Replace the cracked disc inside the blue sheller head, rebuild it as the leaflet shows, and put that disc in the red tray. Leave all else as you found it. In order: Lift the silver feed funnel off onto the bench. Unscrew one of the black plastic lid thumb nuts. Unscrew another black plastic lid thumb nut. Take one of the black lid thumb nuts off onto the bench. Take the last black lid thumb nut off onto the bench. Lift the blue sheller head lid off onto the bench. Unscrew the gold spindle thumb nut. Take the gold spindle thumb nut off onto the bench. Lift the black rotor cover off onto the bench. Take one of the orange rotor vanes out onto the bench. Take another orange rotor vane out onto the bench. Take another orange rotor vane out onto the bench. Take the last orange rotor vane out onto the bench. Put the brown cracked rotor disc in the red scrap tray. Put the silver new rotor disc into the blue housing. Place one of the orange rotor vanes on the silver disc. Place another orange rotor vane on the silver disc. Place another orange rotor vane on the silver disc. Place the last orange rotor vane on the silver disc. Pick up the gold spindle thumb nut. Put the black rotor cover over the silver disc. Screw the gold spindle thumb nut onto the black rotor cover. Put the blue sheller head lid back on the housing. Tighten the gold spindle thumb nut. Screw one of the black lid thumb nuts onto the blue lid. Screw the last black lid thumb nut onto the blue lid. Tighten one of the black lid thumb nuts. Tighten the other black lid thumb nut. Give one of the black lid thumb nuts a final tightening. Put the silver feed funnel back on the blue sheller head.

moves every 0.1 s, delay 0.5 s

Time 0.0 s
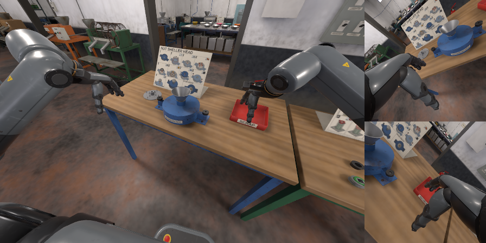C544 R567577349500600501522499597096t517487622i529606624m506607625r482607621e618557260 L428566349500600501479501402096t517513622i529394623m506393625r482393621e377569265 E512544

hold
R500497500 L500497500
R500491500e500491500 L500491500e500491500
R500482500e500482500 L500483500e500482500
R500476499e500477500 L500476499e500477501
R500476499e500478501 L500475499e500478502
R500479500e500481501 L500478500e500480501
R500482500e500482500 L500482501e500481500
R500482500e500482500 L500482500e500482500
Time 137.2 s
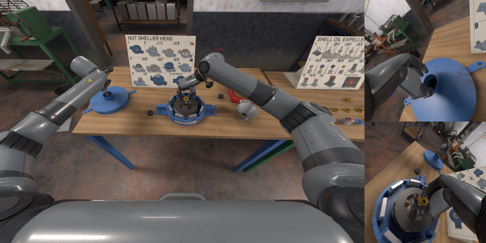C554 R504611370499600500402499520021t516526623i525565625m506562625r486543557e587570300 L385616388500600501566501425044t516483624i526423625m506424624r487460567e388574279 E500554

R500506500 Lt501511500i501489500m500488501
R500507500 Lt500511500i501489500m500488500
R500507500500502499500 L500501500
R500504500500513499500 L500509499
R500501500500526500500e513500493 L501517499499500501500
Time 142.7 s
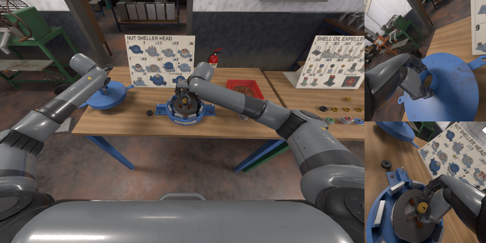C554 R499616373500600500440500580057t511505623i526578625m506578625r487541567e585576299 L385614389499600500567501426046t516486624i526424625m506424625r486458556e388574280 E500554

R525501490t495500500 L503495500
R516501481t495494500
R503501476t498489501
R489500479t501487501
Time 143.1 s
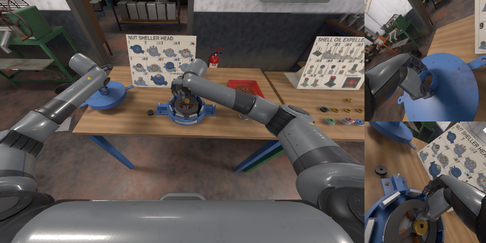C554 R496616380500600499440501580049t522513624i526578625m506578625r487541567e580574302 L385614388499600500567501426046t516486624i526424625m506424625r486458556e389574279 E500554

R478500485t505489501 L499497497
R474500497t507496501
R477499510t507503501 L497499498
R488499520t505508501 L498499500
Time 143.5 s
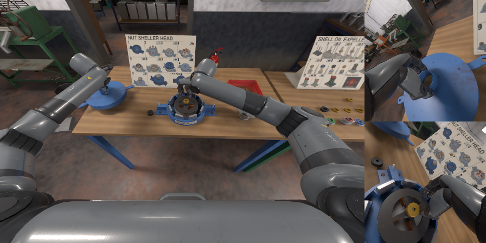C554 R504616378500600500440500580037t515525622i526578625m506578625r487541567e587574298 L385614389499600500567501426046t516486624i526424625m506424625r486458556e388573279 E500554

R502500523t502511500
R516500518t498511500 L503497501
R525500509t495507500
R527500497t493502500 L504496500
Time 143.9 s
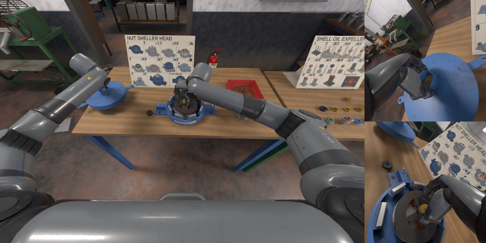C554 R498616373500600500440500580058t514504623i526578625m506578625r487541567e584575300 L385614388499600501567501426046t516486624i526424625m506424625r486458556e388573280 E500554

R523501484t493496500 L503496500
R515500472t496490500
R505499466500497500500t499488501
R499498475500480500500t502489501 L499497498
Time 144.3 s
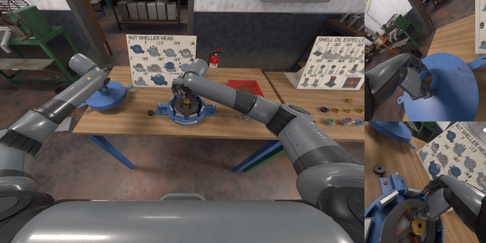C554 R497616380500600499440500580047t523515624i526578625m506578625r487541567e580574302 L385614388499600500567501426046t516486624i526424625m506424625r486458556e389573279 E500554

R499499490500461500500t502496501 L498497498
R501499500499452500500t502501500
R500499502499454501500 L500498500
R499498500500471502500t501503500
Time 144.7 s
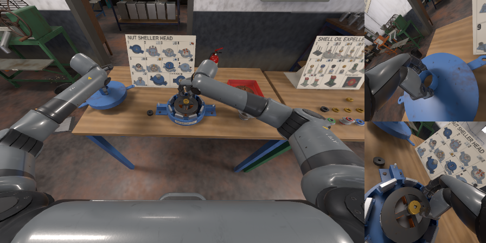C554 R505616375500600500440500580041t513521623i526578625m506578625r487541567e588575297 L385614388499600500567501426046t516486624i526424625m506424625r486458556e388573279 E500554

hold
L501497498
hold
Lt505469493r500499500
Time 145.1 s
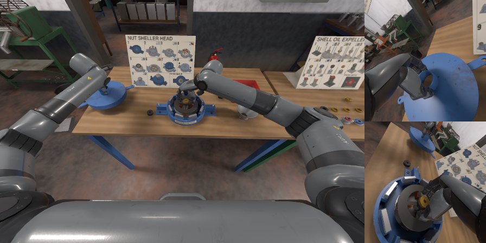C554 R505616370501600500410501544050t516512624i526578625m506578625r487541567e590571298 L385614388499600500567501426046t516486624i526424625m506424625r486458556e388573280 E500554

hold
L501497500
hold
R501499499
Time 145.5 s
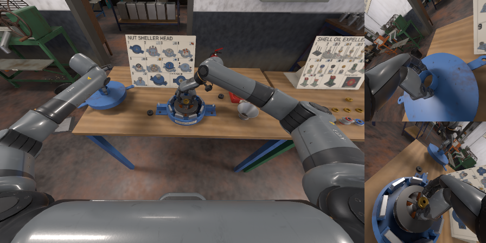C554 R504616370500600500402500520047t517515624i526578625m506578625r487541567e587569300 L385614388499600500567501426046t516486624i526424625m506424625r486458556e388573279 E500554

L501497499
hold
hold
Rt500506500i499493500m500494500
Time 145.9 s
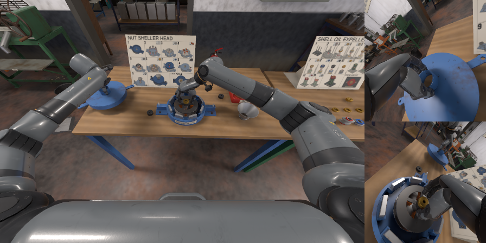C554 R504616370500600500402500520047t517515624i526578625m506578625r487541567e587569300 L385614388499600500567501426046t518486624i526424625m506425625r486457556e388573279 E500554

Rt500511500i499487500m500488500
Rt500512500i499486500m500487500 Lt502469493
Rt500511500i499486500m500487500
Rt500499499i500497499m500494499
Rt501505498i499494498
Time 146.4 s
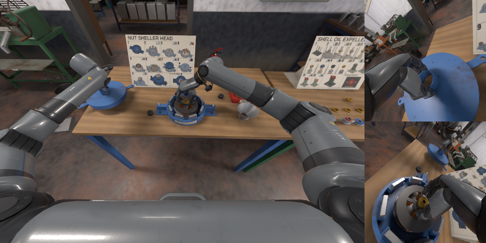C554 R504616370500600500402500520046t517515624i526578625m506578625r487541567e587569300 L385614388499600500567501426046t518486624i526424625m506425625r486457556e388573279 E500554

Rt502518495i499489496m500494496r500500498
Rt503528492i499485495m500489495r500500497
R501499499500508500500t503531490i499483494m500488494
R501499500500524499500r500500497
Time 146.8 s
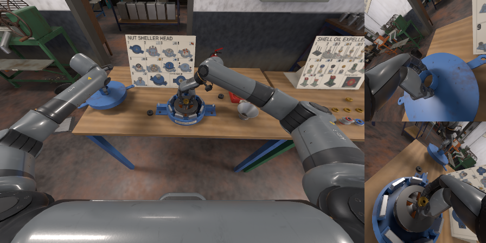C554 R504615370500600500402500520025t516524625i525566626m506565626r487541567e587569300 L385614388499600500567501426046t517486624i526424625m506425625r486457556e388573279 E500554

R501499500500536499500m500487495r500500497
R501499499501539500500
R501499499501539500500r500500497
R501499500500539500500
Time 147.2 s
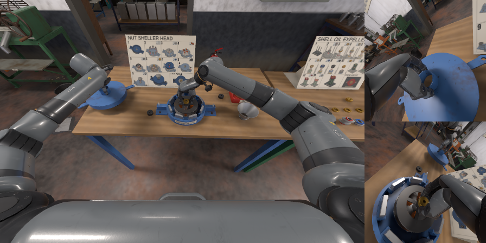C554 R504616370500600500402500521023t516525623i525565625m506564624r487541564e587569300 L385614388499600500567501426046t517486624i526424625m506425625r486457556e388573279 E500554

R501499500500539500500
R501499500501539500500t506529490m500487494r500501497
R500499500501539500500
R500499500500539500500
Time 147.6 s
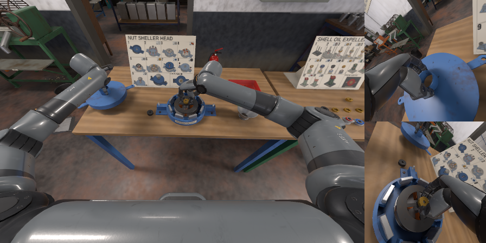C554 R505616370501600500425500567023t515525623i525565625m506564625r487541561e592571297 L385614388499600500567501426046t517486624i526424625m506425625r486457556e388573280 E500554

R500498499500530500500e479505508
R500498499500514499500r500501499
hold
hold
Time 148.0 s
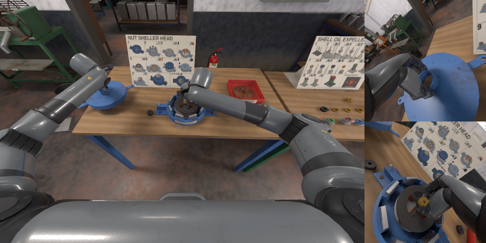C554 R505616370500600500474500597023t515525623i525564625m506564625r487541558e589577296 L385614388499600500567501426046t517486624i526424625m506425625r486457556e388573280 E500554

hold
hold
hold
R501497499
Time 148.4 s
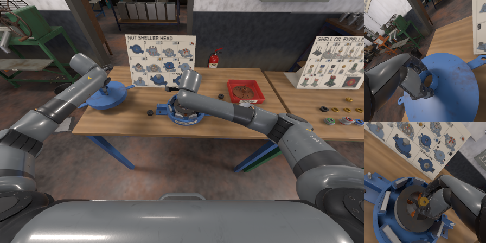C554 R505616370500600500509500600022t515525623i525564625m506564624r486542556e581580298 L385614388499600500567501426046t517486624i526424625m506425625r486457556e388573279 E500554

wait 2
R501496498t503516497i499492498m500493498
R501495498t500501500i500500501m500499500
R500496499t500499500i500501500m500501500
R500498499500497500500t500499499i500501499m500501499 Lt502469493
R501500498500480501500t500499499i500502499m500502499
R501501498500462501500t500498500i500503500m500502500
R501500499500454500500t501493500i501509500m500509500r500499504
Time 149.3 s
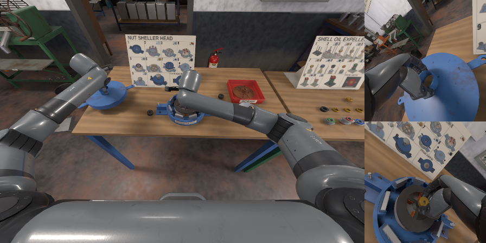C554 R505616370500600500509500600023t515525624i525564625m506564625r486543556e581580298 L385614388499600500567501426046t517486624i526424625m506425625r486457556e388573279 E500554

R502500499500451500500t501493500i501510500m500510500r500499505e522479497
R501500499500451501500t501495500r500499505
R500499499500454502500t501499500r500499506
R500498499500472502500r500499505
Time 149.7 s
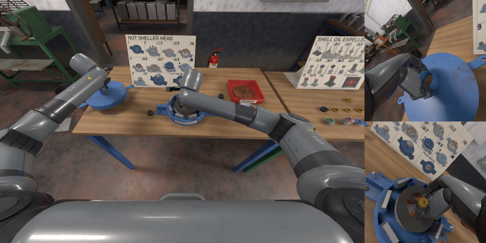C554 R505615370500600500496500600027t515522623i525566625m506566625r486543556e584579298 L385614388499600500567501426046t516486624i526424625m506425625r486457556e388573280 E500554

R500499499500490501500r500499504
hold
Rr500500501
hold
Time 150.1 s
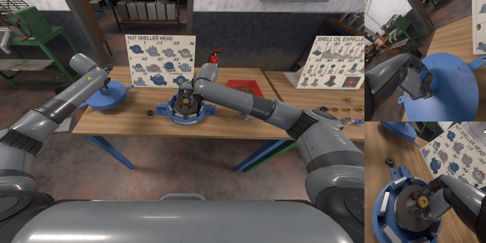C554 R505615370501600500432501573044t516516623i526576625m506576625r487541561e592572296 L385614388499600500567501426046t516486624i526424625m506425625r486457556e388573279 E500554

hold
R501501499
R501501499
hold
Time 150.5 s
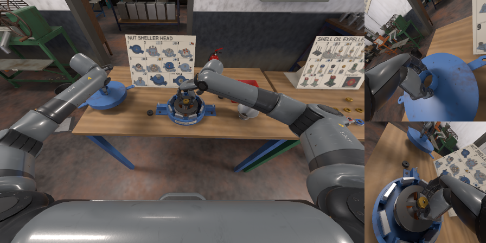C554 R504615370500600501415500553045t517516623i526577625m506577625r487540566e592569297 L385614388499600500567501426046t516486624i526424625m506425625r486457556e388573279 E500554

hold
Rt500506500i499494500m500494500
Rt500511500i499488500m500489500
Rt500511500i499487500m500488500
Rt500510500i499487500m500488500
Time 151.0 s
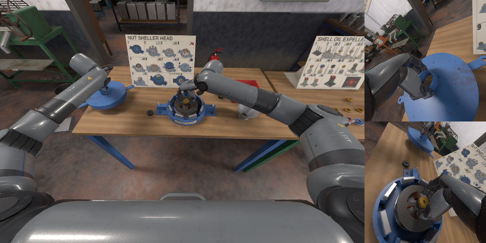C554 R505616370500600500416500554045t517516623i526577625m506577625r487540566e592569297 L385614388499600500567501426046t516486624i526424625m506425625r486457556e388573279 E500554

Rt500499500i500498500m500495500
Rt501509498i500494498m500497498r500500499
Rt503521494i499489496m500493496r500500497
Rt503522494i499489496m500493496
R501499499500508500500t503521494i499488496m500491497r500500497
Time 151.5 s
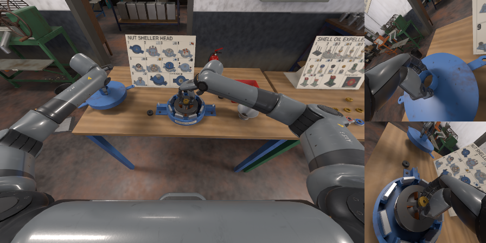C554 R505616370500600500416500554025t516525624i525567625m506566625r487540566e592569297 L385614388499600500567501426046t516486624i526424625m506425625r486457556e388573279 E500554

R501499499500523500500i499487496r500500497
R501499499500533500500
R501499499500536500500r500500497
R501499499500537500500 Lt504469493
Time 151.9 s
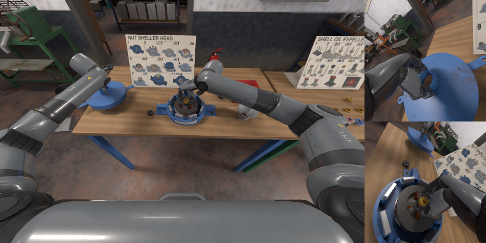C554 R505616370500600500416500554023t516526623i525565625m506564624r487540564e592569297 L385614388499600500567501426046t516486624i526424625m506425625r486457556e388573279 E500554

R501499499500538500500t506523493i499486496m500489495r500501497
R501499499500537499500t508526492i499485496m500487495
R501499500500537499500t509529490i499484495m500486494r500501498
R501499500501529500500t510529490r500501498
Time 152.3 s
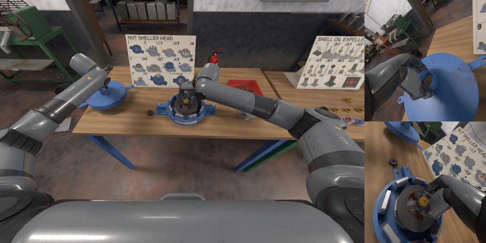C554 R505616370500600500439500579022t514526623i525565625m506564625r487540561e593572296 L385614388499600500567501426046t516486624i526424625m506425625r486457556e388573279 E500554

R502499499501515500500
Ri499487495m500484493r500501499
L503496499
hold
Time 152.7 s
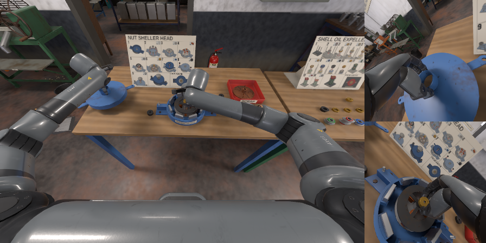C554 R505616369500600500489500599022t512526623i525564625m506565625r487541558e587578297 L385614388499600500567501426046t516486624i526424625m506425625r486457556e388573279 E500554

Rt504515496i499493498m500491497 L508494498500501501500
R504498499t499500500i500500501m500499500 L518491496500503501500
R504497499499501500500t500499500i500501500m500501500 L531487494500505500500
Rt500499500i500501500m500501500 L544484492500507500500
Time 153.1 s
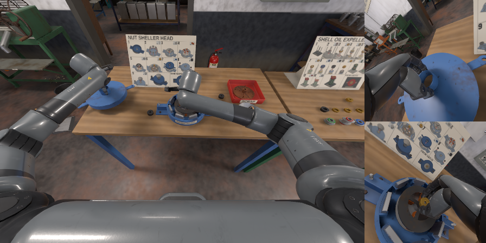C554 R504616370499600501509499600021t514527623i525562625m506566625r486542556e581580298 L385614388499600500567501426046t516486624i526424625m506425625r486457556e389573279 E500554

R503494499t500499499i500501499m500502499 L552483491500508500500
R502487499t500498499i500501499m500503499 L553484490500509500500e504500505
R507483501500498500500t501493500i501509499m500508500r500498504 L554485490500509500500e505500507
R516484506500495500500t502488500i501515499m500512500r500497506 L553487491499508500500e508502509
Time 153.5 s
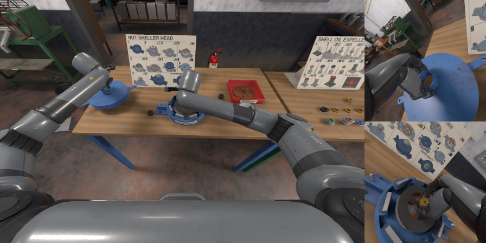C554 R504615370500600500509500600024t514525623i525564625m506567626r486543556e581580298 L390612388498600500564501424046t516486624i526424625m506425625r486457556e389573279 E500554

R528489513500492500500t502485501i502518500m500515500r500498508 L554488491499509499500e511503512
R538497518500490500500t502484500i502517500m500516499 L553488491500509499500e512503512
R545505520500490500500t501490500r500500504 L554489491500509500500e514502514
R547508520500490501500m500506500 L554489491500508500500
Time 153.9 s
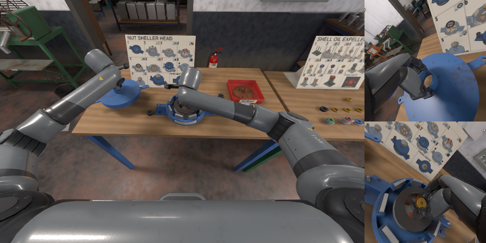C554 R505612370500600500510500600029t514523623i525566625m506570625r486543556e581579299 L412607384498600501555502416046t516486624i526424625m506425625r486457556e389574280 E500554

R546510520500490501500r500500502e524491486 L555490491500508500500
R545512520500490500500 L555492491500509500500
R544513520501490500500 L553492491500509499500
R545515520501490500500 L554493491499509499500
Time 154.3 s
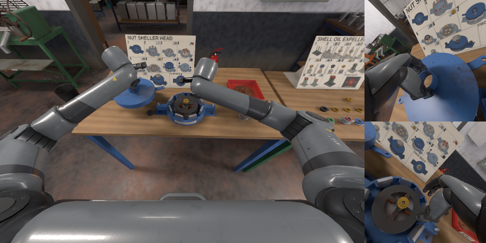C554 R518609376500600500497500600066t517506624i527588625m506588624r487540564e589575297 L435602381499600501543501410046t516486624i526424625m506425625r486457556e394575285 E500554

R544516519500490500500 L554494491499509500500e526499517
R542517518500490501500 L554495491500508500500e526497516
R536516516501492501500 L554497491500508499500e528499515
R526512511501494500500 L553500491500509499500e530500513
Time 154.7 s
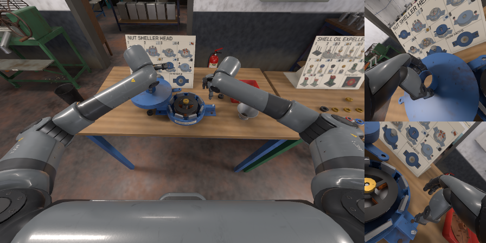C554 R538614385500600499482501598072t517503623i528591624m506591625r487540567e599572291 L459599377499600501531501405046t516486624i526424625m506425625r486457556e402577292 E500554

R515507507 L548505491500508500500e528501510
R505502502 L537510493501507500500e521502506
L523516495501505499500e512506501
R499499499 L509519497500502499500e504508497
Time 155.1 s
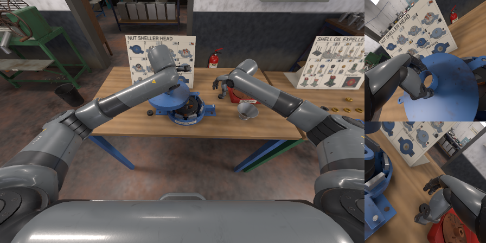C554 R557621394499600499467500595072t517503623i528591624m506591625r487540567e602570289 L483598373499600500519501402046t516486624i526424625m506425625r486457556e413577299 E500554

R499499499500499500500 L501516499e500506497
L499506500
hold
hold
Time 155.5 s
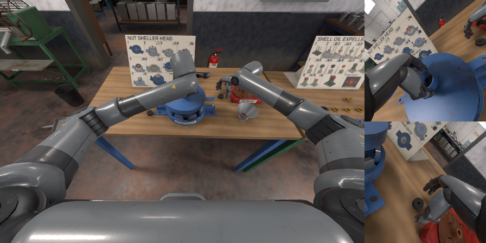C554 R562624396500600500464500593072t517503623i528591624m506591625r487540567e601570289 L501602371499600501507501400046t516486624i526424625m506425625r486457556e425577304 E500554

hold
L500498499
hold
hold
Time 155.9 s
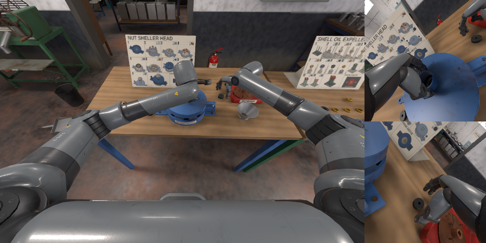C554 R562624396500600500463500593072t517503623i528591624m506591625r487540567e602570289 L503608370499600501507501400046t516486624i526424625m506425625r486457556e426580303 E500554

hold
hold
hold
R500499500 L499497499
hold
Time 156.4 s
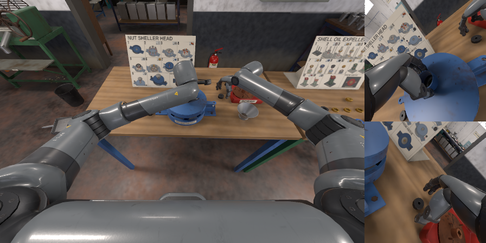C554 R562624396500600500463500593072t517503623i528591624m506591625r487540567e602570289 L503608370500600501507501400046t516486624i526424625m506425625r486457556e426580303 E500554

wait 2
R498506499t500507500i499493500m500494500 L500502498501499500500
R497513499t500513500i499488500m500489500 L500506497502498499500
R498516499t500513500i499487500m500488500 L501507498
R500514500t500512500i499488500m500488500 L500506499
R500508499t500510500i499488500m500488500 L500503499
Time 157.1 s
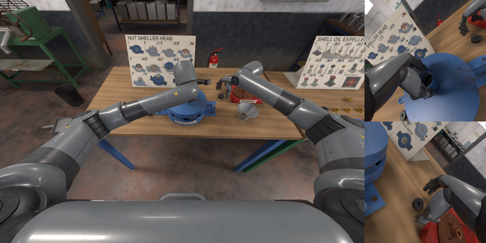C554 R562624396500600500463500593072t517503623i528591624m506591625r487540567e602570289 L503608370500600501507501400046t516486624i526424625m506425625r486457556e426580303 E500554

Rt500509500i499488500m500488500
Rt500509500i499488500m500488500
Rt500506500i499494500m500488500
Rt501508498i500496498m500498498r500500499
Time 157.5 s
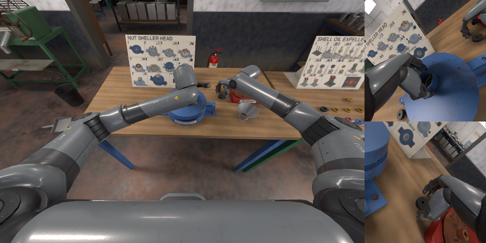C554 R562629396500600500463500593048t517515623i526579625m506580625r487540567e600572289 L503611370500600502509502400046t516486624i526424625m506425625r486457556e426582302 E500554

Rt502520495i499492497m500495496r500500497
R500495499t503521494
R500489500t502517495r500500497
R500481500t502519495i499487497m500491497r500500497
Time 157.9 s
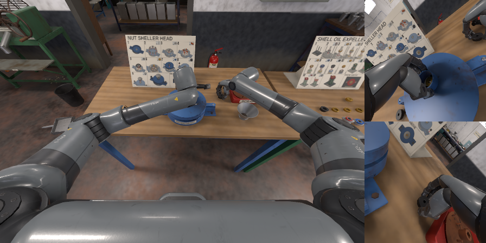C554 R562631396500600500463500593028t516522624i525567625m506566625r487540567e600573289 L503612370500600502508502400046t516486624i526424625m506425625r486457556e426582301 E500554

R500477499r500500497
R500478499r500500497
R500484500
R499491500r500501497
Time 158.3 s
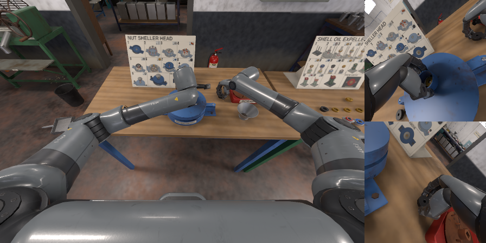C554 R562630396500600500463500593026t517525623i525568625m506567624r487540564e600573289 L503612370500600502508502400046t516486624i526424625m506425625r486457556e425582301 E500554

hold
hold
Rr500501498
L500498499
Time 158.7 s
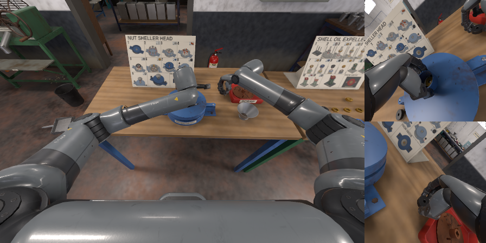C554 R562621396500600500463500593026t516524623i525567625m506566624r487540560e602570289 L503612370500600502508502400046t516486624i526424625m506425625r486457556e426582301 E500554

L500501499
L500504499
L500505499
R500499499 L500504500
hold
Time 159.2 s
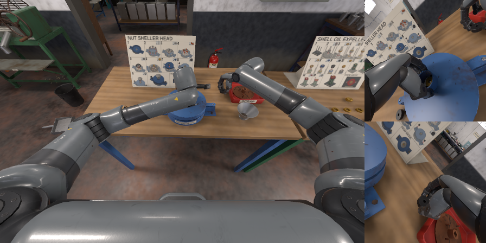C554 R562620397500600500463500593026t516524623i525567625m506566624r487542557e602569289 L503612370500600502508502400046t516486624i526424625m506425625r486457556e425582301 E500554

L500500499
hold
hold
R495496492500498499500 Lt502484498i500508499m500508498
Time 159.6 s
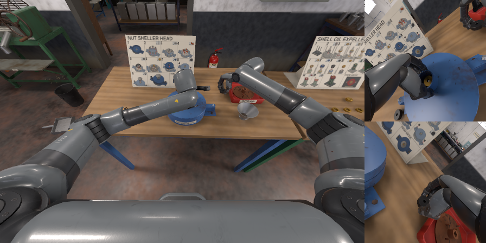C554 R562620397500600500463500593026t516524623i525567625m506566624r487542556e602569289 L503615370500600502508502400046t516486624i526424625m506425625r486457556e426583301 E500554

R489492483500495499500 Lt500501500i500501500m500501500
R483487473500492500500 Li500499500m500499500
R477485466500490501500e517491485 L500498499t500501500i500499500m500499500
R474484461500489501500t503521494i499487496r500501500 L500490499t500501500i500498500m500498500
R474486461499488500500t503524493i499485496m500490497 L498480499500499500500t500502500i500498500m500498500
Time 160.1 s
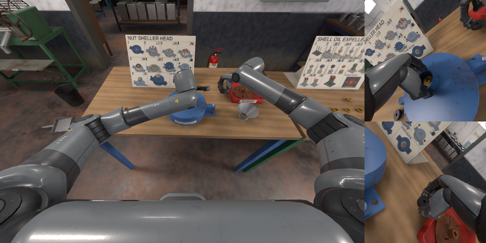C554 R561620396500600500463500593026t516524623i525567625m506566624r487542556e602569289 L503615370500600502508502400046t516486624i526424625m506425625r486457556e426583301 E500554

R476491464499489500500t503526492i499484495m500489496 L492475498500498500500t500507500i501492500m500491500r500502504
R480498469499491500500t504528491i499483495m500488496 L483475497500497500500t500510500i501487500m500487500r500503506
R487505481499494500500 L467486495499495500500t501507500i501490500r500503507e477496494
R494511492500497500500 L453500493499493500500r500501506e466501485
